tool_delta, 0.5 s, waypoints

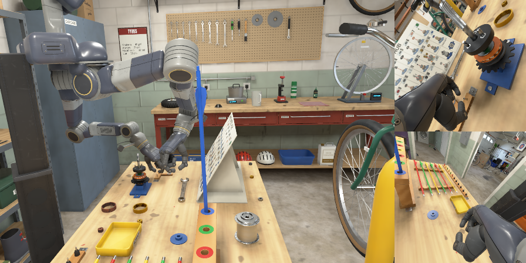R -82 378 881, 16 97 -20, -79 0 -61, 4, tips 18 33 106, 18 61 108, 7 44 74, -10 40 66, -21 39 60. L -198 507 1185, 17 97 16, -83 5 56, 6, tips 17 -32 106, 18 -62 108, 7 -44 74, -10 -40 66, -21 -39 60. Base. Camera 1393, -1 26 97, 100 3 0

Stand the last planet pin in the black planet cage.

R500500500500500500501t500500500i500500500m500500500r500500499l500500500 L507499517500500500501t500500500i499500500m500500500r500500500l500500500 B500500500
